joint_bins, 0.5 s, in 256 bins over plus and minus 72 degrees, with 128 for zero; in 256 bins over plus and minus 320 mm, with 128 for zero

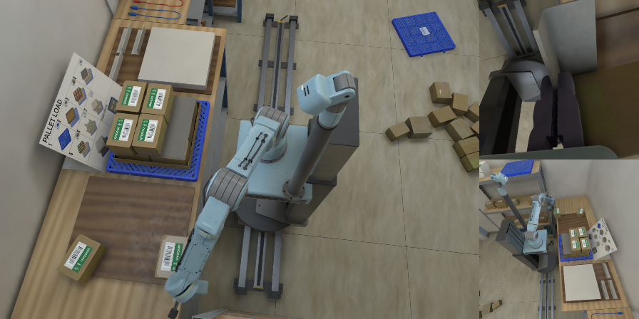R joints -72 54 -5 76 -18 57 145, 297 581 121, 10 -2 -100, 100 1 10, 2. Torso joints 592. Base. Camera 109 619 1391, 4 -39 -92, -99 -12 0

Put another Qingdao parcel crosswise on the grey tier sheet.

132 102 129 143 122 140 121 0 128 128 128 128
